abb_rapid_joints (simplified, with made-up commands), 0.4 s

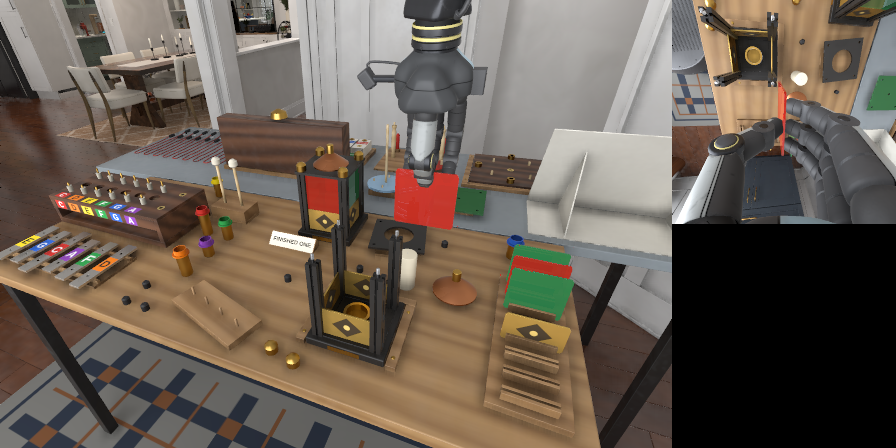R joints 10 23 -29 98 17 56 -37, 635 -351 311, 12 -2 -99, 98 -14 12, 0, tips 0 -11 175, 30 8 178, 0 9 177, -30 9 177. Torso joints 481. Base. Camera 99 -362 541, 81 25 -53, 27 -96 -4
MoveAbsJ [9.8,23.4,-29.2,98.2,17.1,56.0,-37.4], v10, fine, tool0;
g_MoveTo 0.0;
Set_thumb [0.0,-11.4,174.6];
Set_index [30.3,8.1,177.6];
Set_middle [0.0,8.7,177.1];
Set_ring [-30.3,9.0,177.1];
Set_torso [480.7];
Set_base [0.0,0.0,0.0];

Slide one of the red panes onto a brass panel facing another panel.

MoveAbsJ [1.5,19.6,-28.8,105.0,14.4,52.5,-29.6], v300, fine, tool0;
Set_thumb [0.0,13.3,161.2];
Set_index [30.3,-7.3,170.7];
Set_middle [0.0,-4.5,171.4];
Set_ring [-30.3,-4.0,171.2];
Set_base [0.1,0.0,0.0];
